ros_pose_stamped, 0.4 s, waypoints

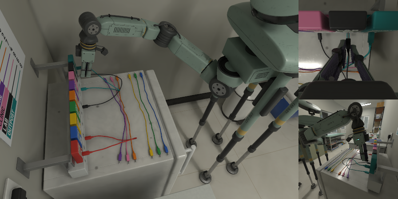R 837 -208 141, 25 0 -97, -1 -100 0, 11. Base. Camera 761 526 821, -20 -59 -78, -96 26 5
pose: {position: {x: 0.8367, y: -0.2083, z: 0.1409}, orientation: {x: -0.992, y: 0.003, z: -0.128, w: 0.001}}
gripper: {position: 0.0110}
base: {forward: 0.0000, left: 0.0000, turn_left: 0.000}

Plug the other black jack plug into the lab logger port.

pose: {position: {x: 0.8535, y: -0.2076, z: 0.1394}, orientation: {x: -0.991, y: 0.003, z: -0.136, w: 0.001}}
gripper: {position: 0.0001}
base: {forward: 0.0000, left: -0.0001, turn_left: 0.000}
